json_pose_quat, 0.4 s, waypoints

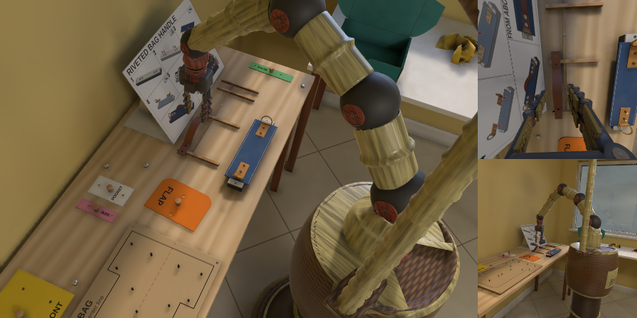R 703 3 99, 0 0 -100, -92 -39 0, 46. Base. Camera -32 624 1172, 38 -45 -81, -69 -72 7
{"arm": {"position": [0.703, 0.003, 0.099], "rotation": [0.001, 0.835, -0.551, -0.001], "gripper": 0.046}, "base": [0.000, 0.000, 0.000]}

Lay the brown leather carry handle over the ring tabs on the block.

{"arm": {"position": [0.705, 0.005, 0.099], "rotation": [-0.002, 0.833, -0.553, 0.000]}}
